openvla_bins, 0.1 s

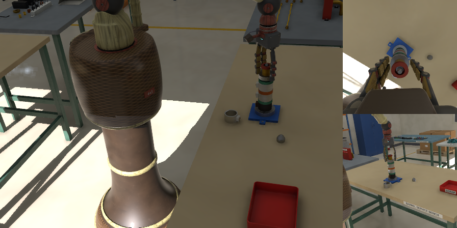R 377 -165 1606, 10 83 55, 36 49 -80, 66. Base. Camera 978, -9 -83 -55

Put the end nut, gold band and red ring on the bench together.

128 128 128 132 161 149 90 128 128 128
